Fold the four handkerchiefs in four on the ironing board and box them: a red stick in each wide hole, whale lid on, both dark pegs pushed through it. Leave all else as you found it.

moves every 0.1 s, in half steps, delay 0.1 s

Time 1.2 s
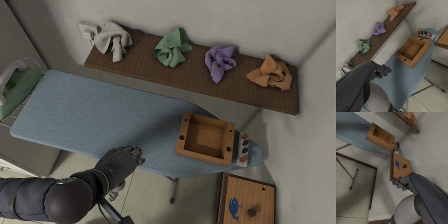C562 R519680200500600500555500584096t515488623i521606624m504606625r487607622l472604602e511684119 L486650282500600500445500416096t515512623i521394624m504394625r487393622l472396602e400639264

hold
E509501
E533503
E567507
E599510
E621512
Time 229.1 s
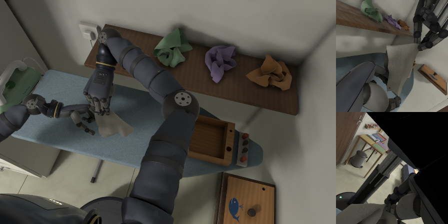C562 R462665337493595470479469407000t512538625i522547625m506550626r490543556l478542551e518623318 L450694334565542436430500429024t515473624i523434626m507434625r490460566l478461560e343683293

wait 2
L503500501t500497500i500503500m500502500
L503500503t500494500i500506500m500505500
L503500503501502502500t500494500m500505500
L501500504t500495500i500506500m500505500
L502500506t500495500i500506500m500505500
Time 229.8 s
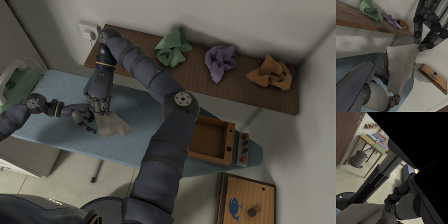C562 R462665337493595470479469407000t512538625i522547625m506550626r490543556l478542551e518623318 L450694335564542436429500429013t515467625i523440626m507439625r490460566l478461560e344683294

Lt500495500i500506500m500505500
L503500501t500495500i500507500m500506500
Lt500495500i500507500m500506500
Lt500495500i500507499m500506500
Lt500495500i500506499m500506500
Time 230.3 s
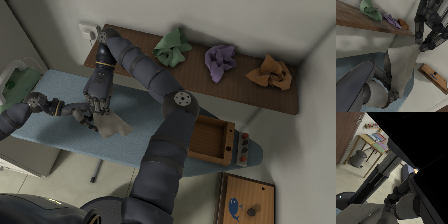C562 R462665337493595470479469407000t512538625i522547625m506550626r490543556l478542551e518623318 L451694335564542436429500429000t515461625i524448626m507447626r490460566l478461560e345683295

Lt500493499m500506499
Lt500492499
Lt501489496i498506498m499506497l501500499
Lt502480492i496510496m498510494r500500497l501500497
Lt503473488i495514494m498514492
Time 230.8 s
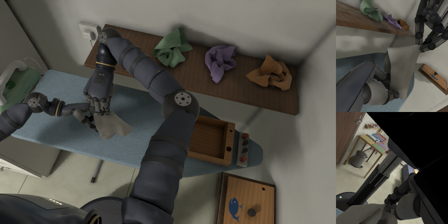C562 R462665337493595470479469407000t512538625i522547625m506550626r490543556l478542551e518623318 L451694335564542436429500429000t515460625i525450626m506450626r490460565l479461559e345683295

Lr500500497
Lr500500497l501500497
Li494512495
Lr500500497
Lr500500497l500500498
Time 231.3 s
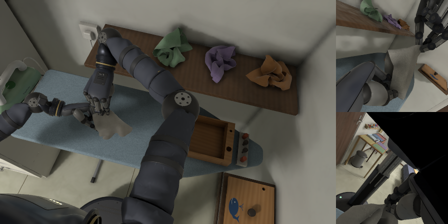C562 R462665337493595470479469407000t512538625i522547625m506550626r490543556l478542551e518623318 L451694335564542436429500429000t513458625i524450625m504453625r491460561l480461555e345683295

Ll500500498
Lr500499498l500499498
Lr499499498
Ll500499499
Lr499499499l500499499
Rt505525490i498491496m499488493
Rt504513494i501502500m500497496r500498502l501499503 Lr500498499l500499499
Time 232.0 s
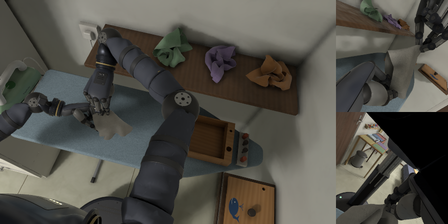C562 R462665337493595470479469407000t513538625i522547625m507550627r490543556l478542551e518623318 L451694335564542436429500429000t513458625i523450626m504453625r490459557l479459552e345683295

Rt503497498i502513501m500510498r500498506
Rt502490499i501517501m498516499l501498507
Rt502487500i501519500m499517500r500499505l500499504
Rt500490501i500512500m500510501r500500502
Ri500505500m500503500r500500502l500500502
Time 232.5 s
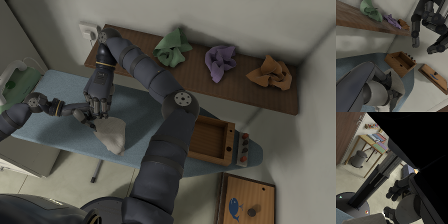C562 R462665337493595470479469407025t515527624i524567626m506568625r490541563l478539557e518623318 L451694335564542436429500429000t513458624i523450626m504453625r490458556l478459551e345683295

Rr500500502
Ri500499500m500499500
Rr500500502l500500501
hold
hold
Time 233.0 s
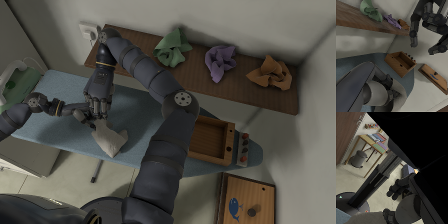C562 R462665337493595470479469407026t515526624i523567626m507567625r490541565l478539559e518623318 L451694335564542436429500429000t513458624i523450626m504453625r490457556l478459551e345683295

R507492497499506498500 L494496502503500501500
R515486494501514497500 L488494502503498503500
R523480493502522495500 L484492502504498505500
R530480493504526492500 L482492503504498505500
R529484491504530492500 L480490503506498504500
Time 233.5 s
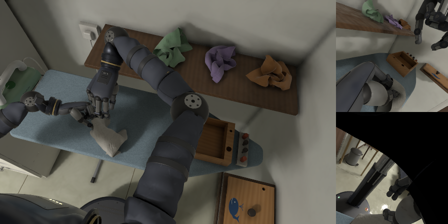C562 R467661336493596473464472411026t515526624i523567626m507567625r490541566l478539559e527621315 L447692336564546438430500428000t513458625i523450626m504453625r490457556l478459551e342681295

R526490490502532493500 L478488504507498506500
R524494491497532493500e548492474 L476486505507498506500
R523498493497532493500e545492472 L478486504507498506500
R523502493497534493500e546492470 L481486505507498508500
R522502492495534493500 L482486504507498508500
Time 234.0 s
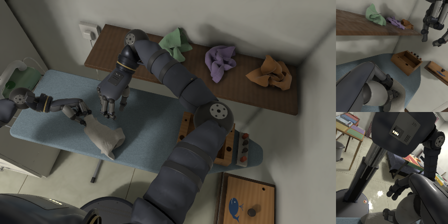C562 R474660334492596474437475427026t515526624i523567626m507567625r490541566l478539559e540619308 L441689338562554443432500427000t513458625i523450626m504453624r490457556l478459551e336677295

R522500492495532491500 L483484506507498506500m501509495
R521502492497532491500 L486482507507498506500
R519504493497532493500 L488482507507498508500
R518504491495534493500 L488482507507498508500
R518504491495534493500 L489480506507498508500
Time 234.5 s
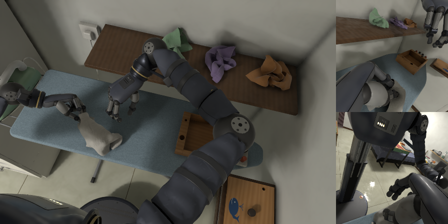C562 R479661332491596473415478451026t515526624i523567626m507567625r490541566l478539559e551619299 L437685340559562448433500425000t514458625i523450626m506453625r490457556l478459551e332672297

R517504494497532493500e532490467 L489478506505498507500
R515504494497532493500 L489478506505498507500
R512504493497532491500 L489478506507498508500
R511504494497532491500 L489478506507498508500
R511504494495534493500 L489476504507498506500
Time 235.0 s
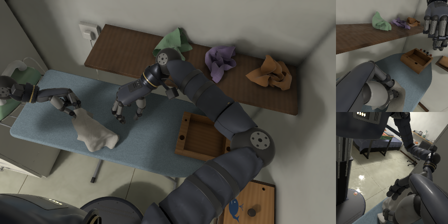C562 R483662330490596473403485480026t515526624i523567626m507567625r490541566l478539559e559617290 L434679342555569453435500424000t514458625i523450626m506453625r490457556l478459551e329668300

R509506495492532496500 L491476505507496506500
R509508495490530497500e520494473 L493476505505496509500
R507510495487532499500 L493476505505498509500
R505512496487532500500 L493474505507498508500
R504516494487530500500 L493474503507498508500
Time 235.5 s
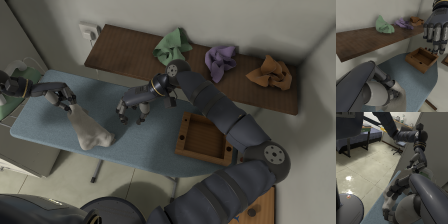C562 R485664329483593467402486512026t515526624i523567626m507567625r490541566l478539559e564617282 L432673343551575459437500422000t514458625i523450626m506453625r490457556l478459551e328664303

R505518492487530500500 L494474502507498506500
R505520492487532499500 L496474501505498507500
R504520492487532499500 L496474501505498509500
R504522492485532501500 L496476501507498508500
R504524492485532501500e512502474 L498476501507498506500
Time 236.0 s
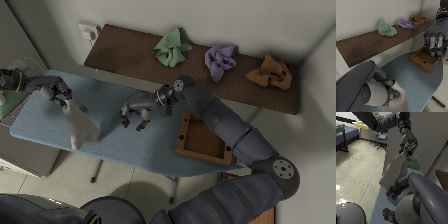C562 R485670327473588462410490542026t515526624i523567626m507567625r490541566l478539559e568619275 L430666344547581464439500421000t515458625i523450626m506453625r490457556l478459551e328660307

R501522491487530500500e512496474 L498476501505496509500
R502520493489530500500 L500476500505496509500
R502522493487532499500 L500474500505498507500
R502524493485532501500 L500474500505498507500
R500522496488530502500 L501474502505496509500
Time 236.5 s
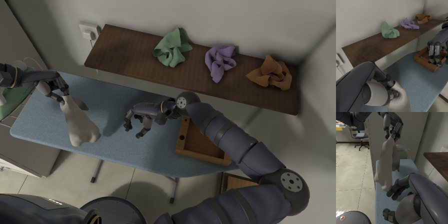C562 R485676325461583460426497568026t515526624i523567626m507567625r490541566l478539559e571619268 L430659345542586470441500419000t515458625i523450626m506453624r490457556l478459551e329657312

R501522497489530504500 L501474502505496509500
R501520497490530508500 L503474501507498508500
R501520497492530512500 L503474501507498508500
R499522498494530513500 L503474501505498509500
R499522498495532515500 L503472501505496507500
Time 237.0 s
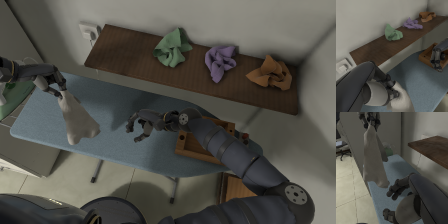C562 R485681324443575467449499586026t515526624i523567626m507567625r490541566l478539559e573622261 L430653345535590476443500418000t515458625i523450626m506453624r490457556l478459551e333653319

R497522499494532513500e506506476 L503472503505496507500
R497522497492530514500e503506484 L503474501505498509500
R496518500494526513500 L501478502505498507500i496514494
R496516500495522510500 L501480504504498505500
R497512499496516508500 L503486501502498506500
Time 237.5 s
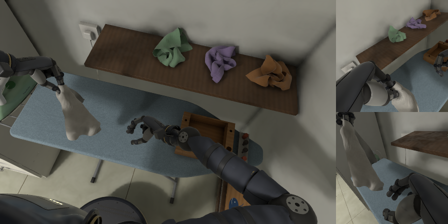C562 R483686325428566480473500596026t515526624i523567626m507567625r490541566l478539559e573624256 L431646346530593481446501416000t514458625i520448626m506453624r490457556l478459551e337648325

R498508501498512505500 L502490499501498504500
R500504500 L500494500
R500502500500502500500
hold
hold
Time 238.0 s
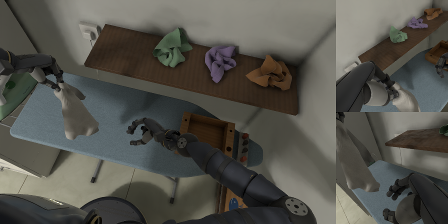C562 R483688325425564484479500598026t515526624i523567626m507567625r490541566l478539559e574625255 L431645346529594482446500416000t514458625i519448626m506454624r490457556l478459551e338647327

hold
hold
hold
hold
hold
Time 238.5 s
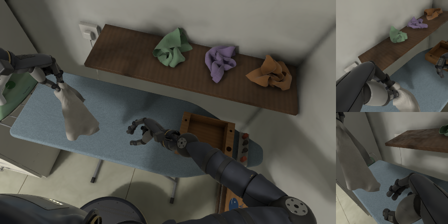C562 R483688325425564483479500598026t515526624i523567626m507567625r490541566l478539559e574625256 L431645346529594482446500416000t514458625i519448626m506454624r490457556l478459551e338647327

hold
hold
hold
hold
hold
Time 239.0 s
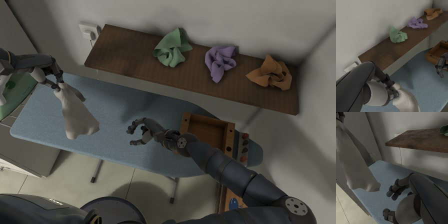C562 R483688325425564483478500598026t515526624i523567626m507567625r490541566l478539559e574625256 L431645346529594482446500416000t514458625i519448626m506454624r490457556l478459551e338647327

hold
hold
hold
hold
hold
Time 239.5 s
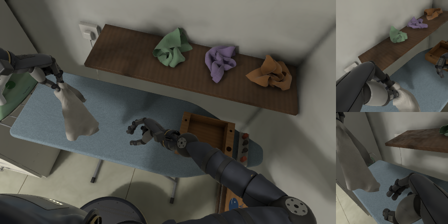C562 R483688325425564483478500598026t515526624i523567626m507567625r490541566l478539559e574625256 L431645346529594482446500416000t514458625i519448626m506454624r490457556l478459551e338647327

hold
hold
hold
hold
hold
